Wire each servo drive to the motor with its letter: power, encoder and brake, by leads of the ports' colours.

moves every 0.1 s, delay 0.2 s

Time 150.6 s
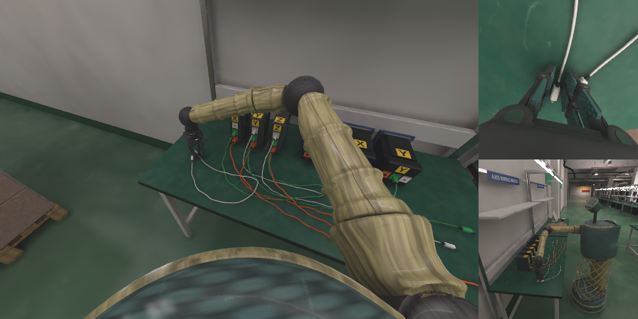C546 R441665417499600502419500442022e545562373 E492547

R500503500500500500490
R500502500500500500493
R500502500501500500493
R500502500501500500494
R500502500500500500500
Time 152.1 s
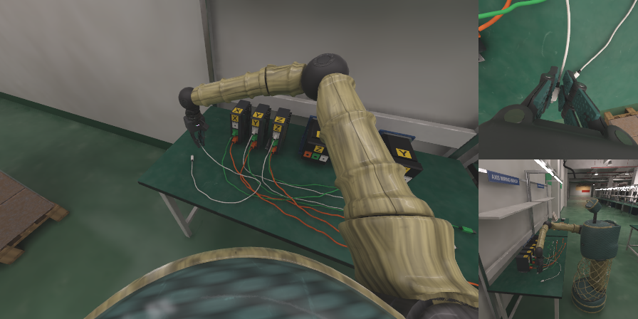C546 R450636414498600503415500447012e559544370 E492547

R557483482499510500500e556481486
R560494481499509500500e558487484
R561499480499509499500e557493483
R561500480499510499500e557494480
R562500480499510500500e556495477
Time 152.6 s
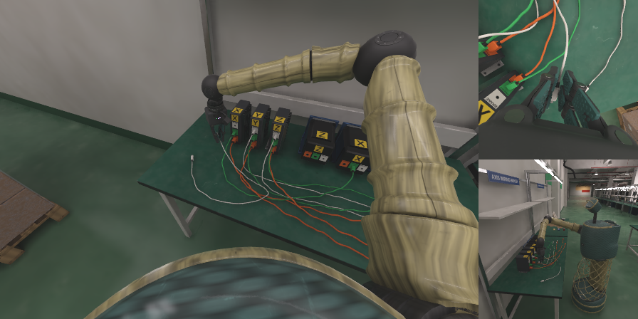C547 R480627404499600503407500462012e589534361 E492547

R562500480499510500500e556497474
R561501480499510499500e555500472
R561501481499509499500e554502469
R561500480499509499500e553504466
R562500480499510499500e554506462
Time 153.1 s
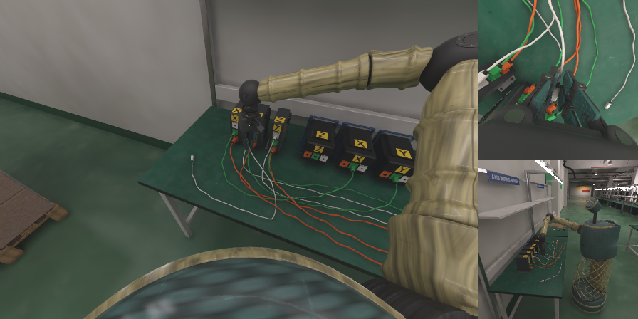C547 R514627393499600503402500480012e620533346 E492547

R562500480499510499500e553510459
R561500480499510499500e551514457
R561500480499510499500e549516454
R561500480499509500500e547519450
R561501480499509500500e545523447
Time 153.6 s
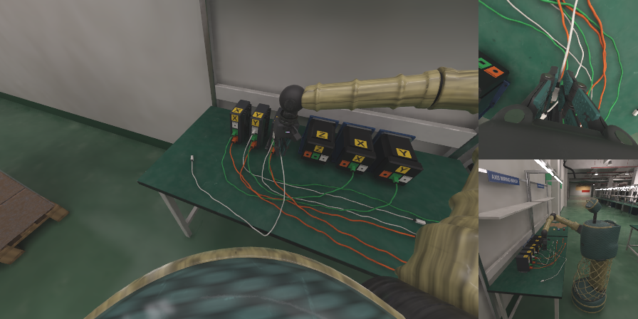C547 R548627383499600502400500498012e649539322 E492547

R562501480499510499500e542529446
R562500480499510499500e538534444
R561500480499509499500e534538443
R561501480500509499500
R561501480500510499500
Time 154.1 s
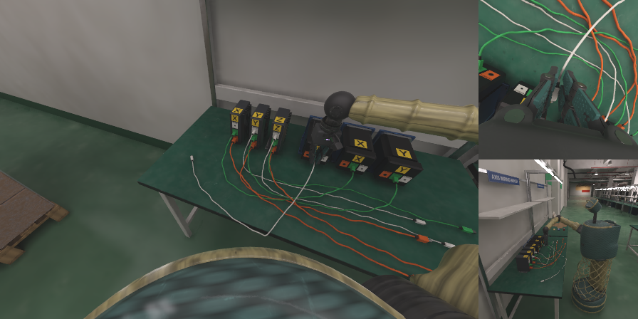C547 R581627372499600502401499516012e671557291 E492547

R561501480499510499500
R561500481499510499500
R561503482499509499500
R558508483499507498500
R548518490499505498500
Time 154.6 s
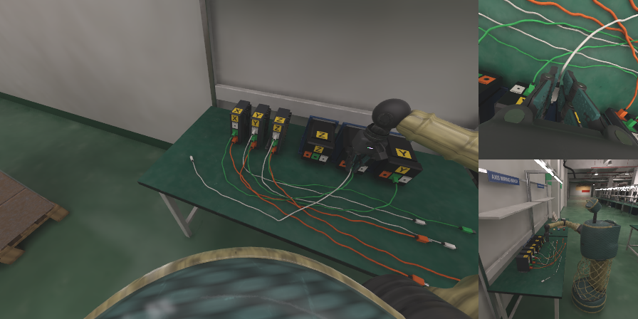C546 R615628362499600502406498533012e680584260 E492547

R535529499500503499500
R521540508500502499500
R511544512
R506536512
R503523509
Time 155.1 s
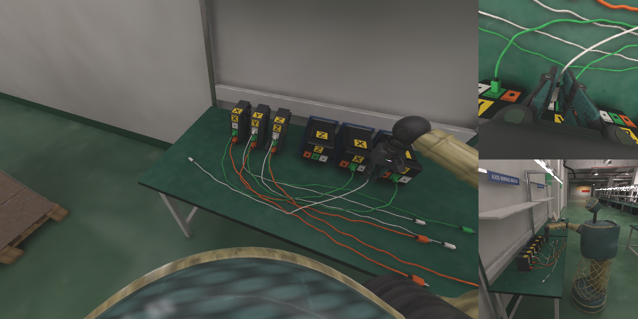C547 R632645362500600501408500539012e680591251 E492547

R502510507
R501503506
R501500505
R501499503
R500499501
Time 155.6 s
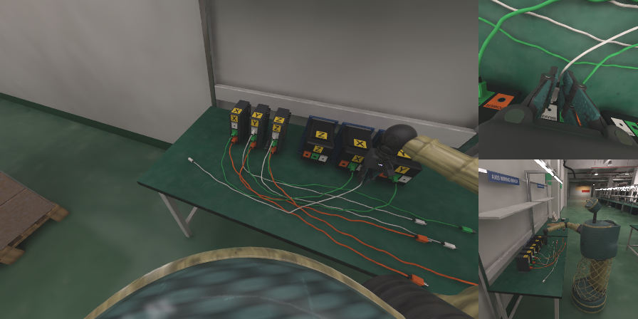C547 R633652366500600502408500539012e680588255 E492547

hold
hold
hold
hold
R501500502
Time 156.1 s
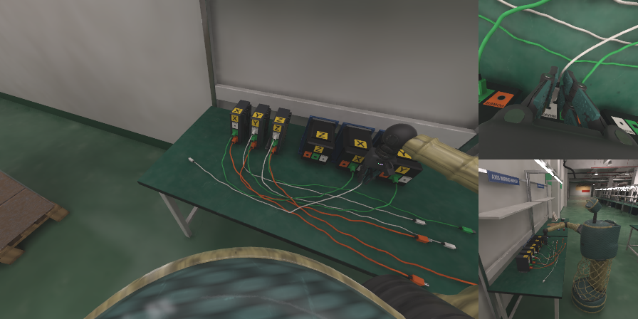C546 R634651367500600502408500539012e681588255 E492547

R501500505
R501499505
R501499505
R501499505
R501499505
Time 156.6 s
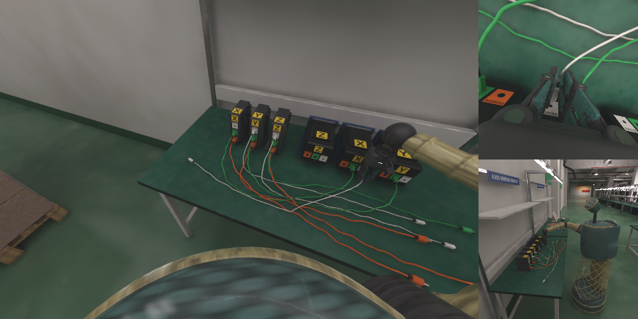C547 R635652369500600502408500539012e680586257 E492547

R501499505
R502499505
R503500507
R504501509
R504501509
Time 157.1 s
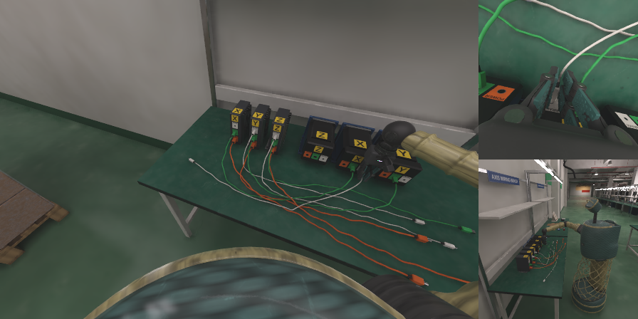C546 R636651371500600501408500539012e681585260 E492547

R503501508
R503501509
R504501511
R505501513
R500501501501500499500
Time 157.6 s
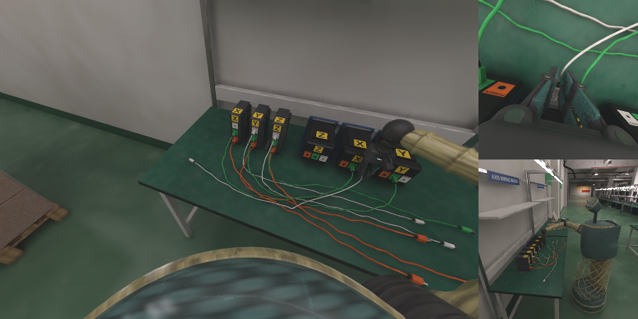C546 R636651373500600500408500538012e681583262 E492547

hold
R500501501
hold
R499501502501500500500
hold
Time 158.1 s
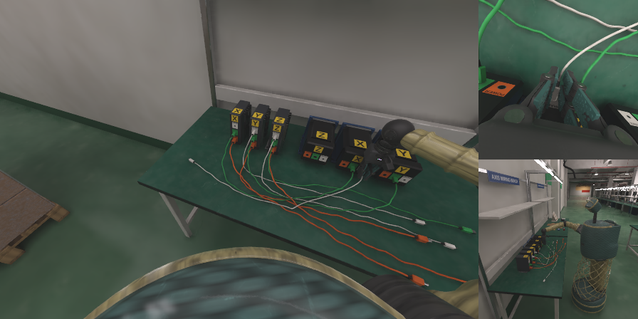C546 R636651372500600500408500538012e680583261 E492547

R500500501
R499500500
R498500499
R499500499
hold
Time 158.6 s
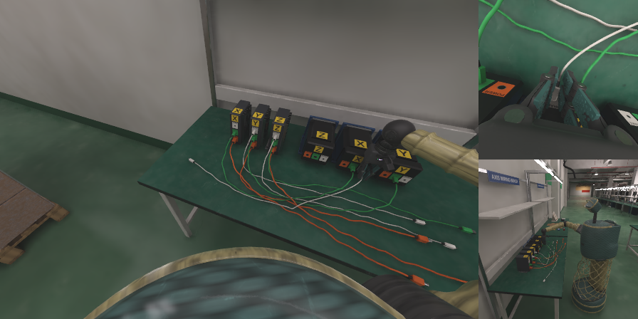C547 R636651372500600501408500539012e680584260 E492547

hold
R499500499500500500510
hold
hold
R498499500
